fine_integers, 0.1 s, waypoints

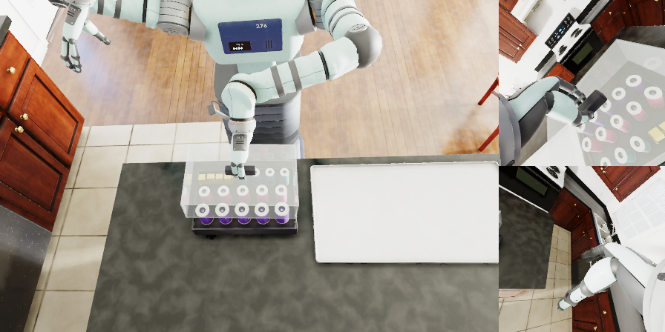R 328 -358 465, 0 0 -100, 83 -56 0, 81, tips 13 -10 103, 18 89 104, 3 90 105. L 523 -29 234, 6 -4 -100, -100 0 -6, 14, tips 13 -26 104, 18 -52 105, 4 -52 106. Base. Camera 952 82 1046, -47 -9 -88, -2 100 -10
32752,-35837,46526,-27755,-14661,18,8060,1261,-1034,10330,1783,8897,10428,339,8962,10529,52333,-2926,23379,-22047,22158,-1195,1350,1280,-2620,10445,1778,-5227,10488,382,-5234,10561,0,0,0

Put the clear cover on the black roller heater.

32724,-35841,46535,-27678,-14789,-14,8060,1258,-1031,10331,1785,8896,10429,337,8960,10529,52348,-3644,23564,-22037,22162,-1259,0,1391,-3800,10025,1708,-4652,10313,362,-4713,10334,32,7,-8
